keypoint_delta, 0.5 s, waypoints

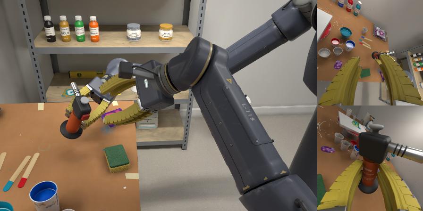R -230 508 666, -48 26 -84, -81 -49 32, 37. L -97 353 516, -78 58 24, -22 -61 76, 51. Camera 686, 2 56 83, 100 -4 0

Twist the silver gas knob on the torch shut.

R500498501491495502506504497 L464477542516543473544529516
